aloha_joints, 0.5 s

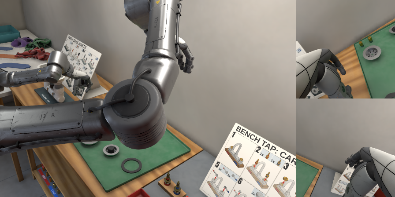R joints 89 54 -48 89 -111 94 -131, 668 -140 489, 0 0 -100, 100 0 0, 104, tips 9 -10 133, 25 112 135, 7 113 135, -11 113 131. L joints 6 52 -15 130 22 -89 58, 527 406 146, 0 0 -100, -94 -35 0, 18, tips 16 -26 122, 17 -74 124, 7 -47 80, -11 -44 71. Torso joints 846. Base. Camera 239 -785 843, 42 75 -51, 88 -46 5
[0.098, 0.902, -0.267, 2.266, 0.382, -1.558, 1.018, 0.17, 0.016, -0.026, 0.122, 0.017, -0.074, 0.124, 0.007, -0.047, 0.080, -0.011, -0.044, 0.071, 1.552, 0.946, -0.843, 1.556, -1.933, 1.648, -2.284, 1.00, 0.009, -0.010, 0.133, 0.025, 0.112, 0.135, 0.007, 0.113, 0.135, -0.011, 0.113, 0.131, 0.846, 0.000, 0.000, 0.000]

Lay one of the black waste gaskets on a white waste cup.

[0.087, 0.701, -0.493, 2.217, 0.066, -1.618, 1.179, 0.09, 0.016, -0.031, 0.122, 0.017, -0.071, 0.124, 0.007, -0.048, 0.080, -0.010, -0.044, 0.071, 1.552, 0.946, -0.843, 1.556, -1.932, 1.647, -2.283, 1.00, 0.009, -0.010, 0.133, 0.025, 0.112, 0.135, 0.007, 0.113, 0.135, -0.011, 0.113, 0.131, 0.846, 0.000, 0.000, 0.000]
